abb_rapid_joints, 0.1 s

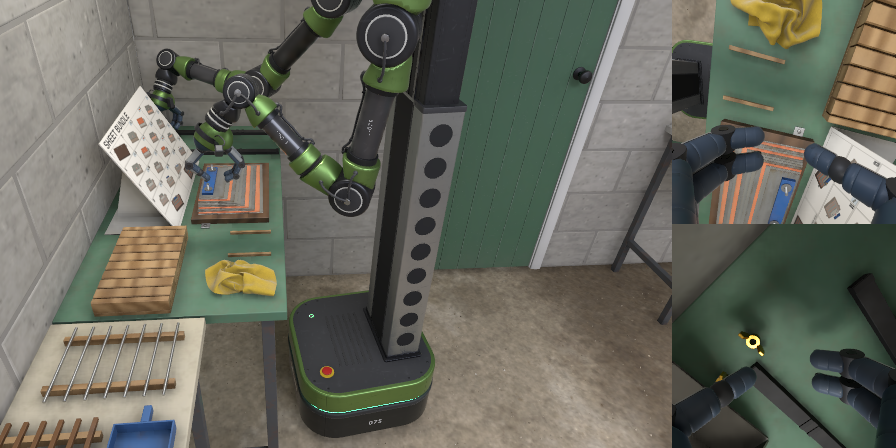R joints 36 35 64 37 -93 100, 599 -523 861, -3 -4 -100, -67 -74 5, 45, tips 0 -32 131, 12 30 132, -12 31 132. L joints -27 2 132 -19 -97 -160, 444 76 980, 1 0 -100, 100 3 1, 33, tips 0 25 129, 12 -24 131, -12 -24 130. Torso joints 622. Base. Camera 437 1182 1583, -22 -80 -56, -97 23 5
T_ROB_R: MoveAbsJ [35.8,34.7,63.6,36.7,-92.8,99.5], vmax, fine, tool0;
T_ROB_R: g_MoveTo 45.2;
T_ROB_R: Set_thumb [0.0,-32.1,131.3];
T_ROB_R: Set_index [11.5,29.7,131.7];
T_ROB_R: Set_middle [-11.5,30.7,132.3];
T_ROB_L: MoveAbsJ [-26.9,2.4,132.0,-18.5,-97.3,-159.7], vmax, fine, tool0;
T_ROB_L: g_MoveTo 32.5;
T_ROB_L: Set_thumb [0.0,25.5,129.3];
T_ROB_L: Set_index [11.5,-24.3,130.7];
T_ROB_L: Set_middle [-11.5,-23.9,130.3];
Set_torso [621.7];
Set_base [0.0,0.0,0.0];

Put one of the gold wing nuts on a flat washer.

T_ROB_R: MoveAbsJ [34.3,38.0,57.9,39.4,-94.9,93.2], vmax, fine, tool0;
T_ROB_R: g_MoveTo 39.1;
T_ROB_R: Set_thumb [0.0,-27.7,128.9];
T_ROB_R: Set_index [11.5,26.4,129.9];
T_ROB_R: Set_middle [-11.5,27.3,130.0];
T_ROB_L: MoveAbsJ [-26.9,2.4,131.9,-18.5,-97.3,-159.7], vmax, fine, tool0;
T_ROB_L: Set_thumb [0.0,25.6,129.2];
T_ROB_L: Set_index [11.5,-24.1,130.8];
T_ROB_L: Set_middle [-11.5,-24.0,130.2];
